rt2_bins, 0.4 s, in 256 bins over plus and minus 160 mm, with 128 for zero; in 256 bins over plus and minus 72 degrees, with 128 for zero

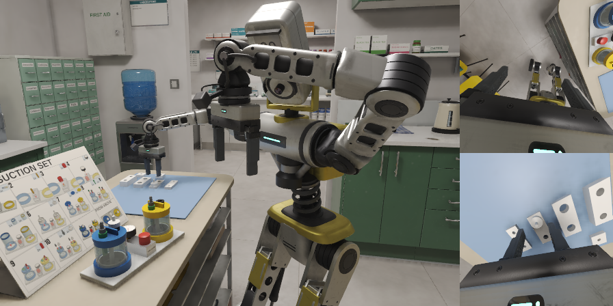R 267 -620 76, 0 0 -100, 50 -86 0, 48. L 361 182 332, 0 0 -100, 0 -100 0, 110. Base. Camera 715 728 520, -51 -82 -25, -85 53 -1

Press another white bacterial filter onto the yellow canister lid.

0 128 128 119 128 128 128 144 128 128 128 128 128 128 0 128 128 128
